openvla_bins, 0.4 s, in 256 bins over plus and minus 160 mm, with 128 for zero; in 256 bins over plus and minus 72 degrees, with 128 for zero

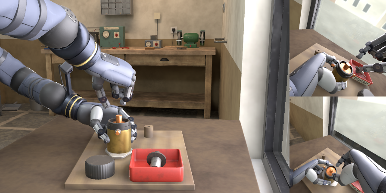R -65 11 735, -5 79 62, 95 -14 26, 10, tips 15 29 124, 15 65 125, 7 43 68, -10 41 60, -22 40 55. L -57 91 781, 42 59 -69, -88 10 -46, 44, tips 17 -13 124, 24 -72 125, 5 -72 126, -10 -43 56, -22 -42 51. Base. Camera 294, -1 -98 -20

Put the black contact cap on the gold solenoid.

123 134 110 122 93 111 30 128 128 128 128 128 128 128 128 129 128 127 132 128 129 130 128 128 128 128 128 128 78 128 128 128 128 128 128 128 127 128 128 128 128 128 128 128 128 128 128
